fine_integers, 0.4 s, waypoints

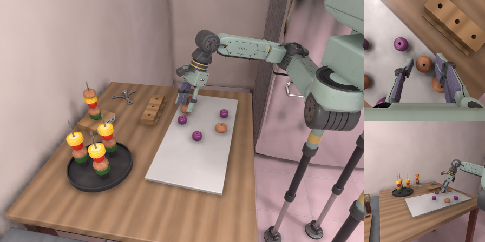R 577 -312 47, 35 12 -93, 33 -94 0, 52. Base. Camera 730 498 613, -13 -77 -62, -98 18 -2
57659,-31154,4664,-29798,-5105,-5689,5179,0,0,0

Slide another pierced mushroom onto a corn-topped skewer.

57608,-31153,3909,-29808,-5104,-5692,3881,5,0,0
